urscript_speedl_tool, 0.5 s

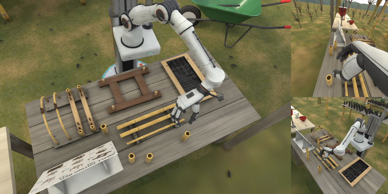R 277 963 387, 3 88 -48, -99 -4 -14, 49, tips 22 31 176, 34 102 178, 9 102 177, -14 57 94, -31 56 85. Base. Camera 1189, 5 87 49, 100 -6 0

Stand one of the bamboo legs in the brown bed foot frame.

speedl(in_tool([-0.007, -0.084, 0.139, 0.18, -0.28, -0.24]), a=5)
rq_move(164)
set_thumb([0.000, 0.000, 0.000])
set_index([0.000, 0.000, 0.000])
set_middle([0.000, 0.000, 0.000])
set_ring([0.000, 0.000, 0.000])
set_little([0.000, 0.000, 0.000])
set_base([0.000, 0.000, 0.000])
